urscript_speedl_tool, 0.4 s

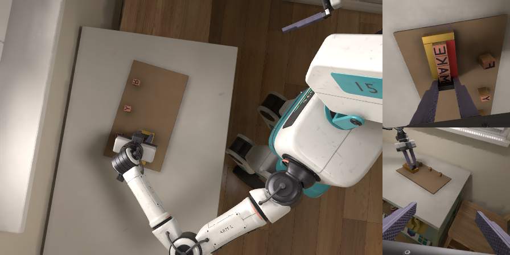R 297 1020 476, -80 57 -19, -24 -1 97, 128. L -142 1245 96, 11 93 35, -96 0 29, 33. Camera 1302, 2 99 10, 100 -2 0

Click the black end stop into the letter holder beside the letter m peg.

speedl(in_tool([0.000, 0.000, 0.000, 0.00, 0.00, 0.00]), a=5) # right
rq_move(0) # right
speedl(in_tool([-0.002, -0.001, -0.009, 0.00, 0.00, 0.00]), a=5) # left
rq_move(156) # left
